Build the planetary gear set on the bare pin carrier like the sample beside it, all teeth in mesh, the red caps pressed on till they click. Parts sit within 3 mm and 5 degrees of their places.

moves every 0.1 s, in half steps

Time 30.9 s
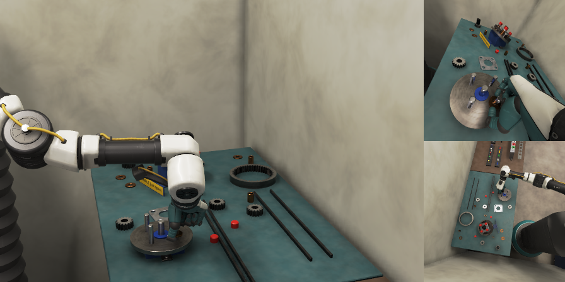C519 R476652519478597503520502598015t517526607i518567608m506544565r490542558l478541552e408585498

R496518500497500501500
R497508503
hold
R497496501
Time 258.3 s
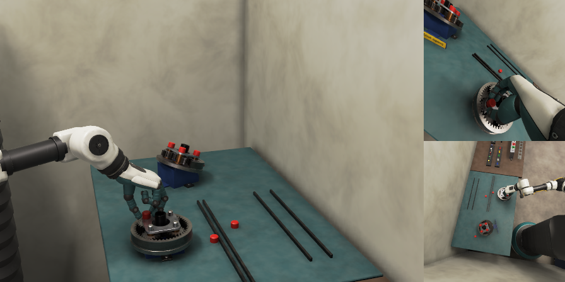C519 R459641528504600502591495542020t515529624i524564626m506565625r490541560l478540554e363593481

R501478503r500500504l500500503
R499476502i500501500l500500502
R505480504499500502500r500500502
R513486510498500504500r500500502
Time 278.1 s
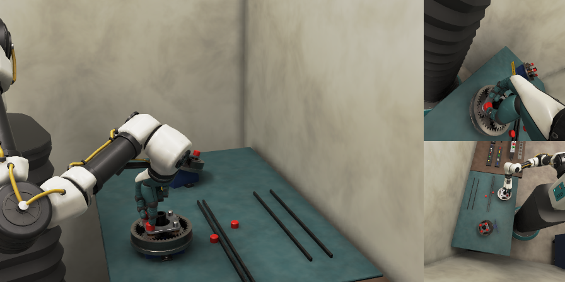C519 R462637516499600502459498591021t515529624i524564625m507565625r490541564l478540558e420597438

R490496526495500497500
R493500521496500498500r500499501l500500501
R495506511
R498514504498500499500r500499501
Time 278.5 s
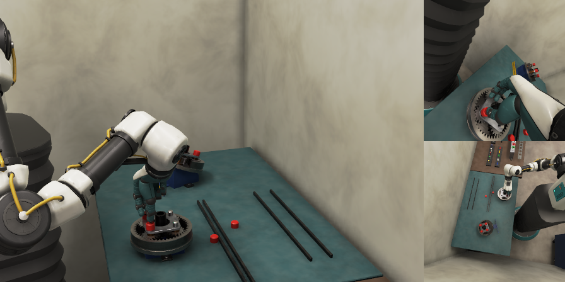C519 R461638519500600500459500591021t515529624i524564625m507565625r490541565l478540559e417604446

R500518500
R500524500
R499528502
R499530502t500498501
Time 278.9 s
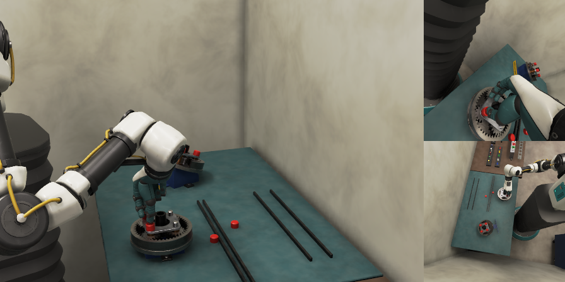C519 R461638519502600499458502591020t515529623i524564625m507565625r490540566l478540559e416605448

hold
hold
Rt500498502
hold
Rt499498502
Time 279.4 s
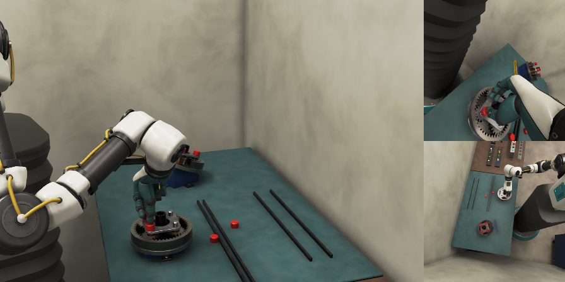C519 R461638519502600498458503591020t516530624i524564625m507565625r490540566l478540559e416606449

hold
R497526501t499495502i500502500m500502500
R497508501
R503486503t499494502
R523468513505502504500
R546456528504506502500
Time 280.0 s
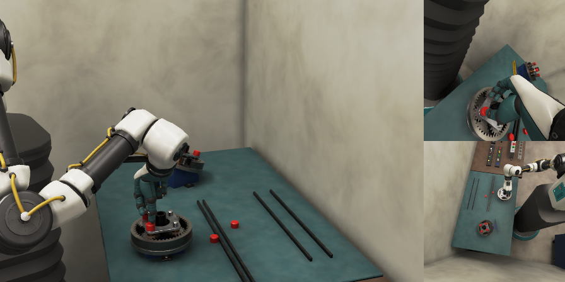C519 R462636519500600499459501591026t514525626i524566625m507567625r490540566l478540559e418604447

R571472542502510501500t500501499
R589498555502512501500t501503499
R598518559504514502500
R600526560504518500500
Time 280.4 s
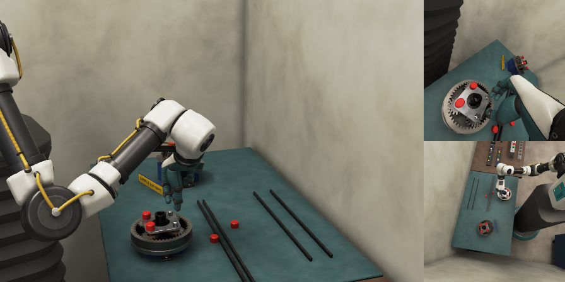C519 R478634528499600501466499594025t515527625i524566625m507567625r490540566l478540559e427608465

R601530558503520499500
R598530554503520499500
R592530549503516499500
R585528546502514496500
